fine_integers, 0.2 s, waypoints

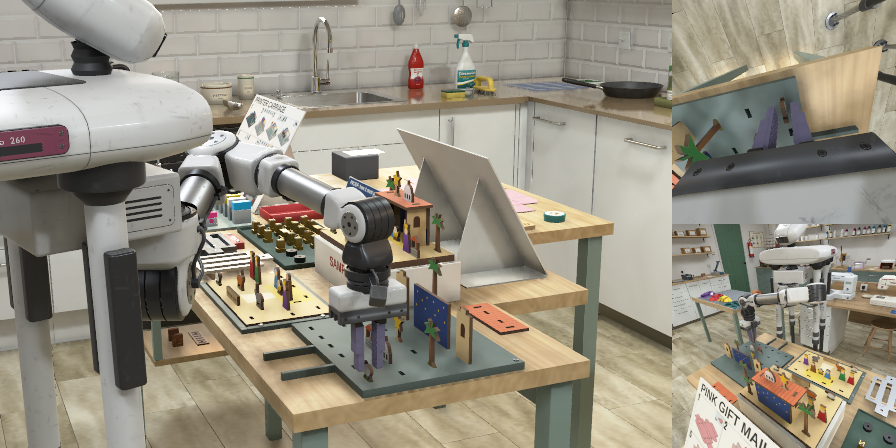R 537 -114 894, 0 0 -100, -97 25 0, 19. Base. Camera -355 -1253 1483, 57 78 -25, 81 -59 -1
53735,-11364,89406,19223,-24837,42,1932,0,0,0

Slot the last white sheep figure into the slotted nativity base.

53765,-11351,88251,19254,-24750,-24,32,10,-13,2
